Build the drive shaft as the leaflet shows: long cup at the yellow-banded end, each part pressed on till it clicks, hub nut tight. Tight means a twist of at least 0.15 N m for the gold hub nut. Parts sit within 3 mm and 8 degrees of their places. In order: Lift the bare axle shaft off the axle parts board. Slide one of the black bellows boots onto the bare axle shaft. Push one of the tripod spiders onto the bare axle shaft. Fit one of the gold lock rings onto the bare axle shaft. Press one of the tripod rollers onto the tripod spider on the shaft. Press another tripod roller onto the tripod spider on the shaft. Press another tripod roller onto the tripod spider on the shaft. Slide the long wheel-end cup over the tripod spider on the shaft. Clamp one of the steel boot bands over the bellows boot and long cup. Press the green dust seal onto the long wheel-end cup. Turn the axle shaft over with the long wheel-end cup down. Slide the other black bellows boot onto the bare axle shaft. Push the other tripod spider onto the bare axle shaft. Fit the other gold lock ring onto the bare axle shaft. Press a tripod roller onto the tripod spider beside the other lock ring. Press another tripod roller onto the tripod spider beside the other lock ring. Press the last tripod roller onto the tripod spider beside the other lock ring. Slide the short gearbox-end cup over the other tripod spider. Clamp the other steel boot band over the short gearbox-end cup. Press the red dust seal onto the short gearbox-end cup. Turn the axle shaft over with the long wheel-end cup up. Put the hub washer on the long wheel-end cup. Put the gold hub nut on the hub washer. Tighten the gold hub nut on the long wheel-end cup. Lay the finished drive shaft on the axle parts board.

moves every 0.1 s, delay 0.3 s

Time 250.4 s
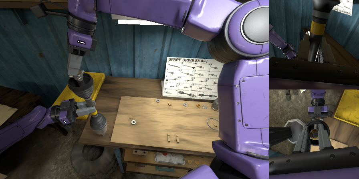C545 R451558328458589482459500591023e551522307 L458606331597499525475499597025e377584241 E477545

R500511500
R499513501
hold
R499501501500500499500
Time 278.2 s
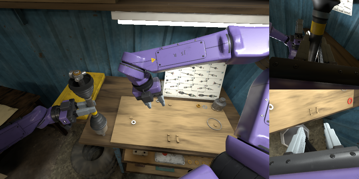C545 R525601329545589507589456486046e579527307 L458606331597499525475500597025e377584241 E477545

R508553559525519495500
R505552560526520496500
R504551560528520498500
R503550561530521499500
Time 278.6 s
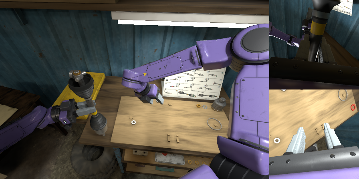C545 R530620348556581517578454458046e571534316 L458606331597499525475500597025e377584241 E477545

R502550560532522500500
R502550557532522500500
R503549552529520501500
R506546539522515501500
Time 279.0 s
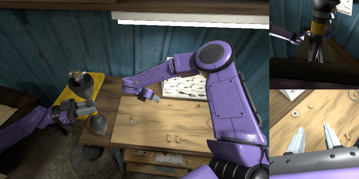C545 R531636367564573525565467431046e558547325 L458606331597499525475500597025e377584241 E477545

R508542526515509501500
R508531513
R506520505504501501500
R503509501
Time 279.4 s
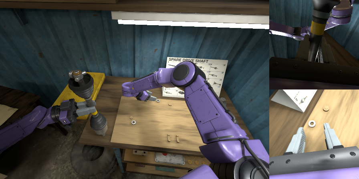C545 R533655386572562531543495410046e546566330 L458606331597499525475500597025e377584241 E477545

hold
hold
hold
R503501501
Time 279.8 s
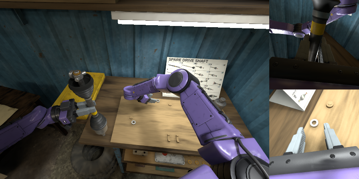C545 R534662389572561532541500409046e544574330 L458606331597499525475500597025e377584241 E477545

R506504503
R513511506
R520517509
R525521511
R525520511
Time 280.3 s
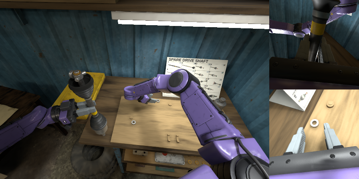C545 R535662389572561532541500409046e545574330 L458606331597499525475500597025e377584241 E477545

R521517508
R516513506
R510508504
R506504502
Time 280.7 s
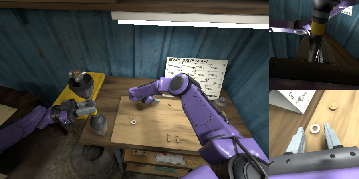C545 R543669393572561532541500409046e547579331 L458606331597499525475500597025e377584241 E477545

hold
R501500500500500500460
R500500499500500500460
R500500499500500500462
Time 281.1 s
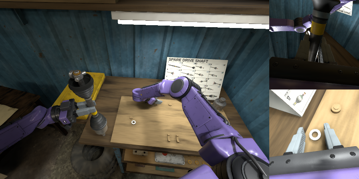C545 R547673395572561532541500409046e549583330 L458606331597499525475500597025e377584241 E477545

hold
R500499499
R500496499
R500490499
R499477499500499500500
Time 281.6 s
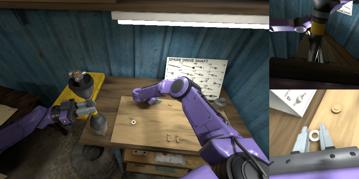C545 R547673395572561532541500409026e549583331 L458606331597499525475500597025e377584241 E477545

R497465498498497499500
R489452495492491497500
R479443491485484494500
R469437487478476492500
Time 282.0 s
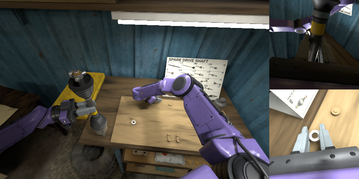C545 R547668395572562533542500409026e550580331 L458606331597499525475500597025e377584241 E477545

R463434485474471490500
R460434483472468489500
R459435481471467488500
R459436480472466487500
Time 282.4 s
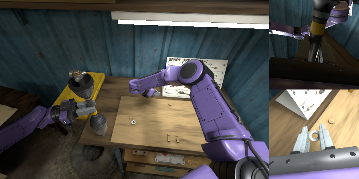C545 R539649392568563536560480422026e552564330 L458606331597499525475500597025e377584241 E477545

R460438479472465487500
R460439478473465487500
R460441477473464488500
R461442476475463487500
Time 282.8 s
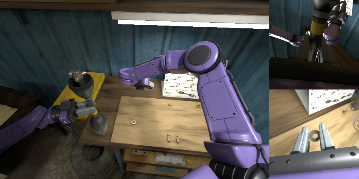C545 R525626386562567541578450463026e551547325 L458606331597499525475500597025e377584241 E477545

R462445475476463487500
R463447474477462487500
R463449473478462487500
R464451473479461487500
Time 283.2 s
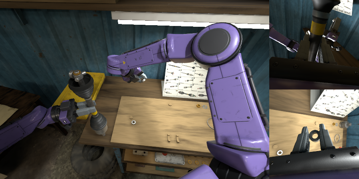C545 R511606378554572544574435516026e549533317 L458606331597499525475500597025e377584241 E477545

R464452472480461487500
R466455470482460486500
R467457469483460486500
R467459468485459486500
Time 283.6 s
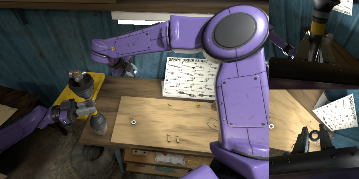C545 R498588369544576547544436562026e547524309 L458606331597499525475500597025e377584241 E477545

R468460468486459486500
R469462466488458485500
R470465465489458485500
R471467463491457485500
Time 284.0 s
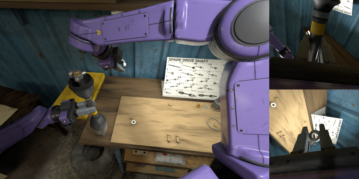C545 R486573359533580551497447585026e545518301 L458606331597499525475500597025e377584241 E477545

R471469463493457485500
R472470462495457485500
R473472461496457484500
R474475460499457484500
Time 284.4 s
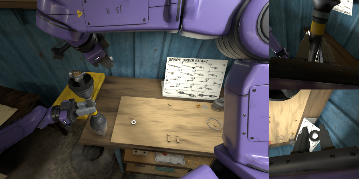C545 R475561346520582554446463576026e545514295 L458606331597499525475500597025e377584241 E477545

R474478459501458483500
R475480458503458484500e500497492
R477483459504460484500
R482493466503467487500
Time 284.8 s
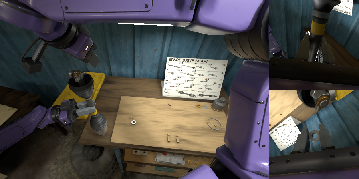C545 R465551333506581558409480537026e545511289 L458606331597499525475500597025e377584241 E477545

R487504475502475490500
R493517486501486495500
R497524493
R500522498500498500500
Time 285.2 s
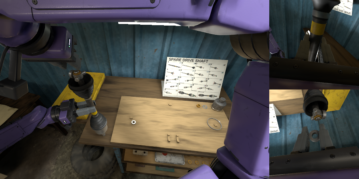C545 R457547320494579561400498493026e545509286 L458606331597499525475499597025e377584241 E477545

R500515499
R500507499
hold
hold
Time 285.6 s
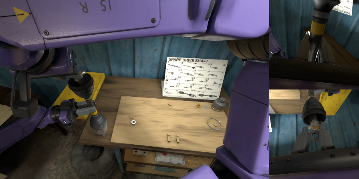C545 R456554317490579561401501484026e545510288 L458606331597499525475500597025e377584241 E477545

hold
R501504500
R501509501
R501517502501500500500
R501523503
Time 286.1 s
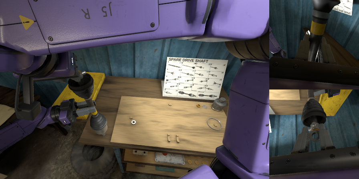C545 R455555317490579561401500483026e545511289 L458606331597499525475500597025e377584241 E477545

R500524504502500500500
R500520505
R500512504
R500505504
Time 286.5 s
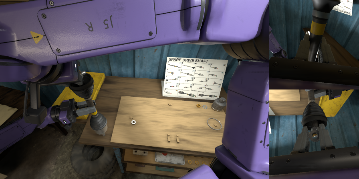C545 R455560318490578561401501483026e544512291 L458606331597499525475500597025e377584241 E477545

R500500505
R500499506
R500499505
R500500504
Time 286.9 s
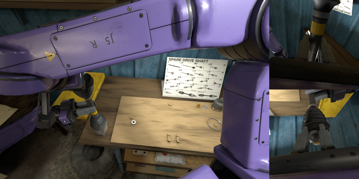C545 R455566320490578562401501484026e544513293 L458606331597499525475500597025e377584241 E477545

hold
hold
hold
R500499499500500500516
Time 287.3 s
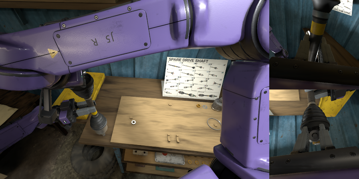C545 R455566322490578562401501484026e544513294 L458606331597499525475500597025e377584241 E477545

hold
hold
R501500499
R501499499
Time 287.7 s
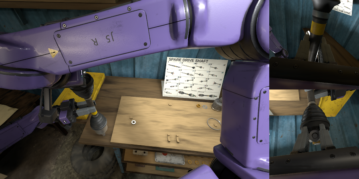C545 R455566323490578562401501484041e544513294 L458606331597499525475500597025e377584241 E477545

R501496498
R501489496
R501476493
R500463490500502501518
R494450489498509506500
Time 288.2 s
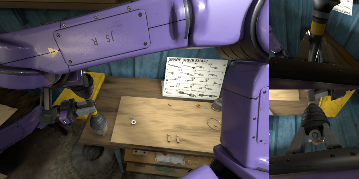C545 R455565323490578562401501484042e544513294 L458606331597499525475500597025e377584241 E477545

R487445490495517512500
R479445494491528520500
R475450499487536525500
R478463504484542527500
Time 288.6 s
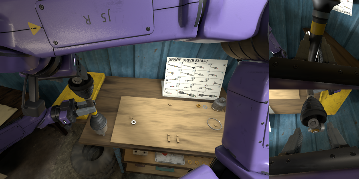C545 R455554320491578562401499487060e544511289 L458606331597499525475500597025e377584241 E477545

R485478507481544526500
R496496510478545523500
R505511514475545520500
R515527516472544514500
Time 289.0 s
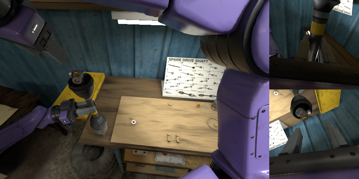C545 R447537319492584554407474527060e533512284 L458606331597499525475500597025e377584241 E477545

R522538518471543508500
R525545516472537502500
R523544513476530498500
R516534507484519497500
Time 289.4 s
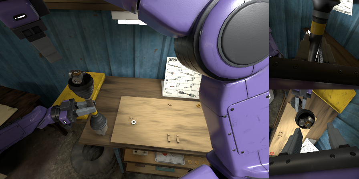C545 R447539324493595531445470578060e528516289 L458606331597499525475499597025e377584241 E477545

R509521503491510498500
hold
R501503498
hold
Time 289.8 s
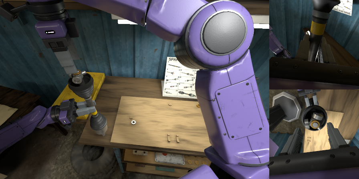C545 R455554329500600503480497598060e531522300 L458606331597499525475500597025e377584241 E477545

hold
hold
hold
hold
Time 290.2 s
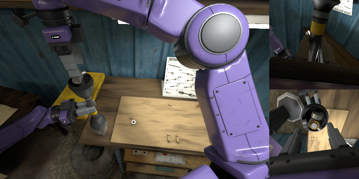C545 R455556329500600500483500599060e532523302 L458606331597499525475499597025e377584241 E477545

R501503499
R501507499501499500500
R501515499501498500500
R501520498
R501520498e505502505
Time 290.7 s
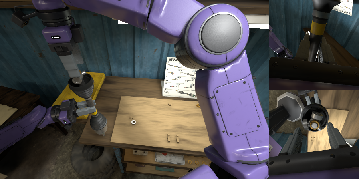C545 R455556329500600500483500599060e532523302 L458606331597499525475500597025e377584241 E477545

R500515498e503501503
R500508499
R500503499500500500460
R501500499500500500460
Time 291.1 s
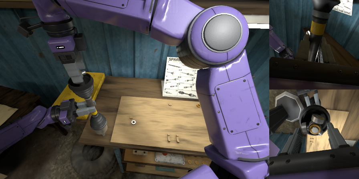C545 R456563329501600501481499598060e534524305 L458606331597499525475500597025e377584241 E477545

R501499499500500500460
R501499499500500500490
R501499499500501500490
R500499499500507500490
